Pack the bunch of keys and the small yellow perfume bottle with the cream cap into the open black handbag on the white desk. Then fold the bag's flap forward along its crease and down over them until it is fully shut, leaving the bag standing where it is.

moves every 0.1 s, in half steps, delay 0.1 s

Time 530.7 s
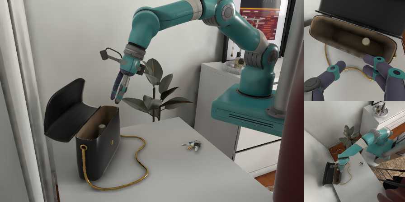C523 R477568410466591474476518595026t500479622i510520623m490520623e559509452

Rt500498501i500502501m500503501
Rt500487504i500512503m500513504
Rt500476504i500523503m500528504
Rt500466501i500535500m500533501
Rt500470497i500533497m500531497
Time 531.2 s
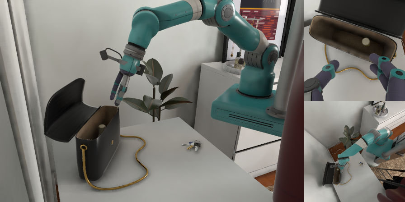C523 R477568410466591474476518595058t500463626i510535627m490537627e559509452

Rm500520496
Rt500489497
hold
hold
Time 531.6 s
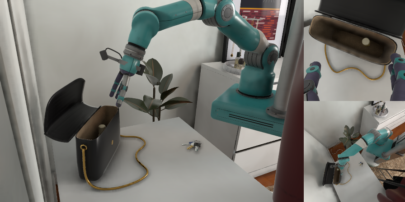C523 R477568410466591474476518595106t500438623i510562623m490562624e559509452

R519506504500492500500t500504500i500496500m500496500
R531506504498482498500t500512500i500488500m500488500
R543506509496474499500
R554508511496468501500t500510499i500490499m500490499
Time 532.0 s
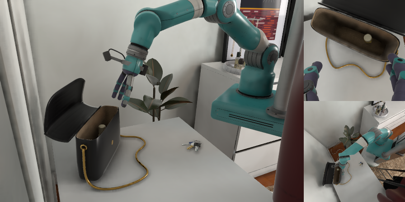C523 R481569410469590470468520593096t500444623i510555624m490555624e560507453

R562508510497464504500t500507499i500490499m500491499
R564510510495464507500t500506500i500489496m500490496
R566510512495464509500t500505500i500488491m500489492
R566510512495464509500t500506497i500488487m500487487
